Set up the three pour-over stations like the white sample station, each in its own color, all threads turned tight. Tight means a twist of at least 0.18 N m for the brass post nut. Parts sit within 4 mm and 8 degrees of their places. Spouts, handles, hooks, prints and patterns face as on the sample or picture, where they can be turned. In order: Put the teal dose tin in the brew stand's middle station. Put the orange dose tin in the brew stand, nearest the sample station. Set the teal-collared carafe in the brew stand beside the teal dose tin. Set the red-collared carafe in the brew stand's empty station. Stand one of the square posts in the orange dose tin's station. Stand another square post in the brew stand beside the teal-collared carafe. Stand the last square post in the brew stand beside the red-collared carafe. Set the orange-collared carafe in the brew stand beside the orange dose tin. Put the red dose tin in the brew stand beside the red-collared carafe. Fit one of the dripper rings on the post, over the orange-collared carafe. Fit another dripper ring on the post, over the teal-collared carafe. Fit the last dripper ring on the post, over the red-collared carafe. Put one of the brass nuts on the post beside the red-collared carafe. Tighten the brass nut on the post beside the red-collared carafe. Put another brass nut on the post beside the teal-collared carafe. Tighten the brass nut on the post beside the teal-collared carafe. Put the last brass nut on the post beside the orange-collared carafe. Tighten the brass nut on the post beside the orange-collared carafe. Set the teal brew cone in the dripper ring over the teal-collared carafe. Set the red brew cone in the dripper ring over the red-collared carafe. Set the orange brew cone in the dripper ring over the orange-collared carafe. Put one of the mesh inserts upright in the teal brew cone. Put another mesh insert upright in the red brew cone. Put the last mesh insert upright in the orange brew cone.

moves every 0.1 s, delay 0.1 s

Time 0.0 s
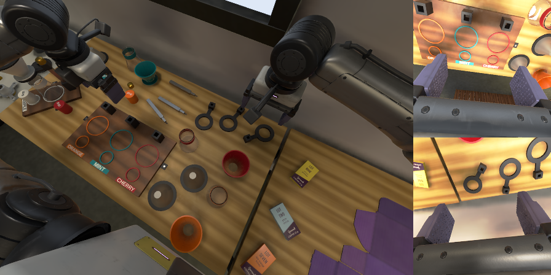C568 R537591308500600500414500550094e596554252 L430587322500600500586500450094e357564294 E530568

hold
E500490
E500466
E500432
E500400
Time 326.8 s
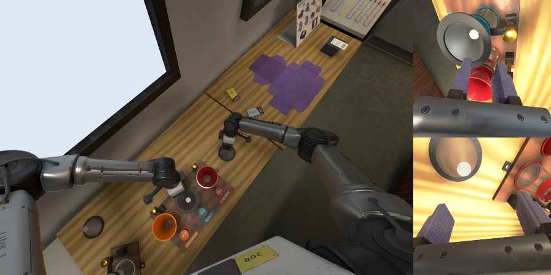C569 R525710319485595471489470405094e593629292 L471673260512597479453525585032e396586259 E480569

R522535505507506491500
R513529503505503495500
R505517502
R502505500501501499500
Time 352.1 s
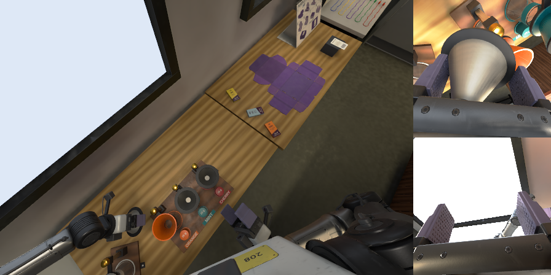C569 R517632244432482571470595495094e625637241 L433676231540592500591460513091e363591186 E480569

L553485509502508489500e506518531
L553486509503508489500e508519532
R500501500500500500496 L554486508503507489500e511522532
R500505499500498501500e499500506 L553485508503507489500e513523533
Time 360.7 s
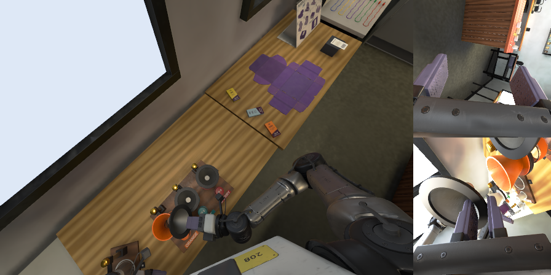C569 R481665229412548500547585476018e585642279 L465671179587545480538413468094e367596171 E480569

R484494495504493482500
R484493495503493482500
R484493495503494482500
R484492496504494482500
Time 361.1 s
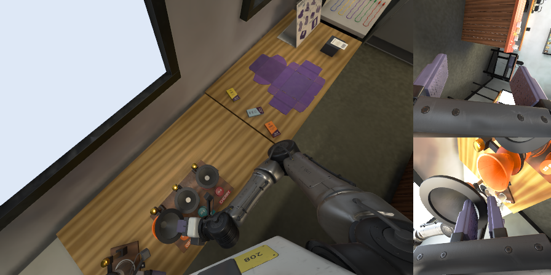C569 R474662227429570495570570487018e562639287 L465671179587545480538413468094e367596171 E480569

R484492496504493482500e445484510
R485493496504493482500e448482507
R486496496504493482500
R490503496504494483500
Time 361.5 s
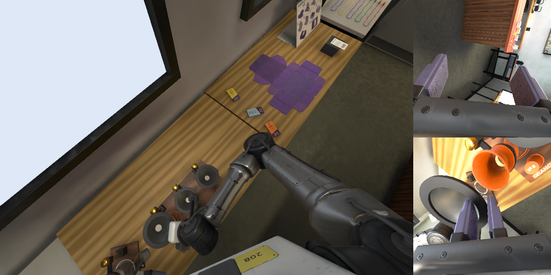C569 R468659226450587494587550498018e540632290 L465671179587545480538413468094e367596171 E480569

R495516498503494483500
R499524499503495485500
R501522500502496489500
R501515501502497493500
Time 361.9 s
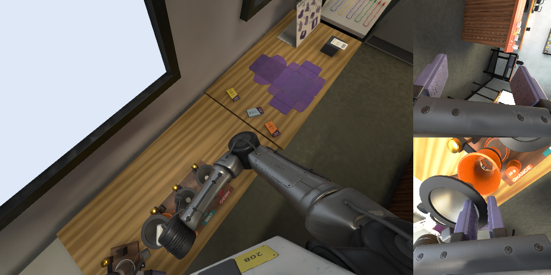C569 R465666225472596495596528508018e531630288 L465671179587545480538413468094e367596171 E480569

L500500500
R500501500
hold
hold
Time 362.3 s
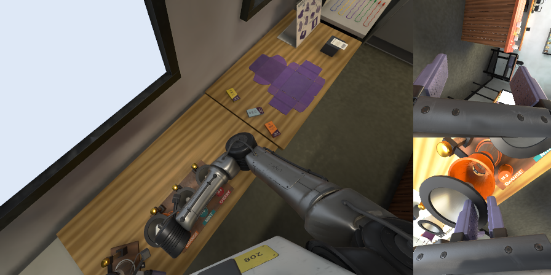C569 R466669225477597496597524510018e531630288 L465671179587545480538413468094e367596171 E480569

hold
R502504500
R503510501
R505516501500500501500
R506520501
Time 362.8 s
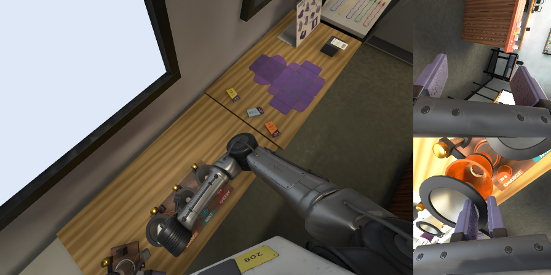C569 R467673225476597496597524510018e533632288 L465671179587545480538413468094e367596171 E480569

R504522501500500501500
R501520501
R498517500
R497516500
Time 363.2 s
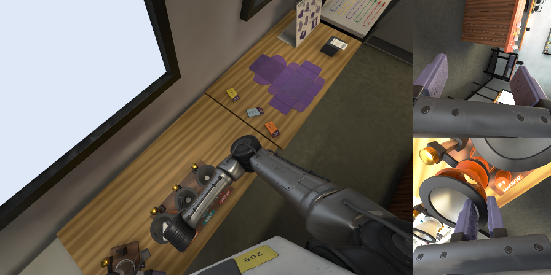C569 R468682226475597496596525510018e536634286 L465671179587545480538413468094e367596171 E480569

R497514499
R497511499
R497508500
R498507500
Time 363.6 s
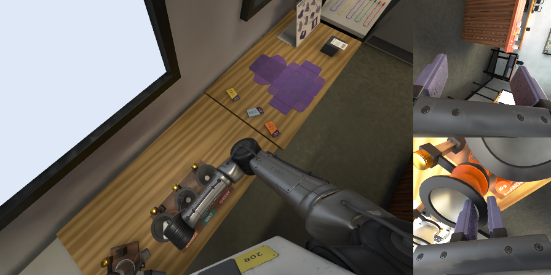C569 R466687225475597496596525510018e536636285 L465671179587545480538413468094e367596171 E480569

hold
R500501500
hold
hold
R500501500500500500514
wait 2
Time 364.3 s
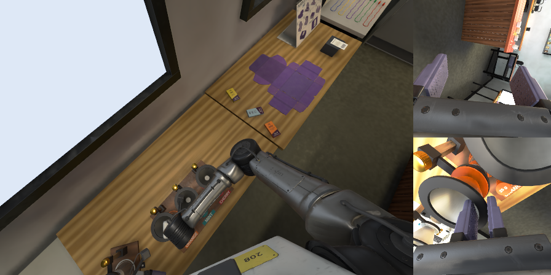C569 R466688225475597496596525510018e536636284 L465671179587545480538413468094e367596171 E480569

hold
R500500500
hold
hold
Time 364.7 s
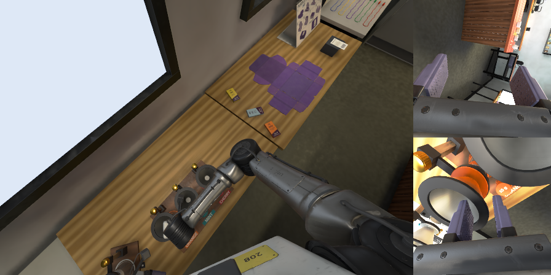C569 R466688225475597496596525510032e536636284 L465671179587545480538413468094e367596171 E480569

hold
R502494500
R504486501
R510478503
R518473505500500500540
